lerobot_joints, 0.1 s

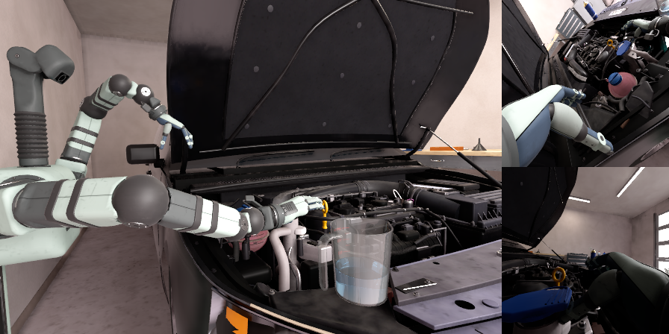R joints 99 40 55 75 -21 29 -31, 766 -204 834, 74 52 -42, 66 -48 58, 81, tips 10 -12 103, 18 89 104, 3 90 105, -11 90 102. L joints 164 19 67 95 78 -33 -18, 446 104 1038, 0 1 -100, -100 -1 0, 81, tips 13 10 103, 18 -89 104, 3 -89 105, -11 -90 102. Torso joints 489. Camera 328 -866 1033, 38 92 -8, 92 -38 -3
{"right_j1.pos": 99.0, "right_j2.pos": 40.0, "right_j3.pos": 55.3, "right_j4.pos": 75.4, "right_j5.pos": -21.0, "right_j6.pos": 28.7, "right_j7.pos": -30.6, "right_grip.pos": 100, "right_thumb_x.pos": 10.2, "right_thumb_y.pos": -11.6, "right_thumb_z.pos": 102.6, "right_index_x.pos": 17.7, "right_index_y.pos": 89.0, "right_index_z.pos": 104.3, "right_middle_x.pos": 3.3, "right_middle_y.pos": 89.6, "right_middle_z.pos": 105.3, "right_ring_x.pos": -10.5, "right_ring_y.pos": 89.9, "right_ring_z.pos": 102.2, "left_j1.pos": 164.0, "left_j2.pos": 18.7, "left_j3.pos": 67.1, "left_j4.pos": 94.9, "left_j5.pos": 78.2, "left_j6.pos": -32.6, "left_j7.pos": -17.8, "left_grip.pos": 100, "left_thumb_x.pos": 12.6, "left_thumb_y.pos": 10.3, "left_thumb_z.pos": 103.3, "left_index_x.pos": 17.7, "left_index_y.pos": -89.0, "left_index_z.pos": 104.3, "left_middle_x.pos": 3.4, "left_middle_y.pos": -89.5, "left_middle_z.pos": 105.3, "left_ring_x.pos": -10.5, "left_ring_y.pos": -90.1, "left_ring_z.pos": 102.1, "t1.pos": 489.2}

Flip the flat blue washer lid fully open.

{"right_j1.pos": 101.1, "right_j2.pos": 39.9, "right_j3.pos": 56.1, "right_j4.pos": 76.6, "right_j5.pos": -18.2, "right_j6.pos": 29.3, "right_j7.pos": -29.8, "right_grip.pos": 100, "right_thumb_x.pos": 13.8, "right_thumb_y.pos": -9.6, "right_thumb_z.pos": 103.7, "right_index_x.pos": 17.8, "right_index_y.pos": 89.0, "right_index_z.pos": 104.3, "right_middle_x.pos": 3.3, "right_middle_y.pos": 89.6, "right_middle_z.pos": 105.3, "right_ring_x.pos": -10.6, "right_ring_y.pos": 89.9, "right_ring_z.pos": 102.2, "left_j1.pos": 164.1, "left_j2.pos": 18.8, "left_j3.pos": 67.1, "left_j4.pos": 95.0, "left_j5.pos": 78.2, "left_j6.pos": -32.6, "left_j7.pos": -17.8, "left_grip.pos": 100, "left_thumb_x.pos": 12.6, "left_thumb_y.pos": 10.3, "left_thumb_z.pos": 103.3, "left_index_x.pos": 17.7, "left_index_y.pos": -89.0, "left_index_z.pos": 104.3, "left_middle_x.pos": 3.4, "left_middle_y.pos": -89.5, "left_middle_z.pos": 105.3, "left_ring_x.pos": -10.5, "left_ring_y.pos": -90.1, "left_ring_z.pos": 102.1, "t1.pos": 489.2}
